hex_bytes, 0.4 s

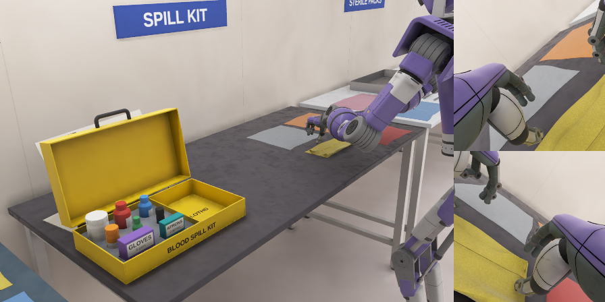R 510 616 1848, -28 93 25, -68 -38 63, 46, tips 15 16 125, 23 77 126, 6 77 125, -10 40 66. L 361 607 1789, -14 93 35, 36 38 -85, 45, tips 15 -17 124, 24 -77 125, 7 -77 125, -10 -40 66. Base. Camera 649, -1 35 94, 100 4 0

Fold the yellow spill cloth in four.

8307B76C28DC7EC7FBA5E8088697F28007BF7F98017D17ED8008008008029A268070F7B16BEA608067A27F37FF83E7FF8008357F68007FC7F0800800800
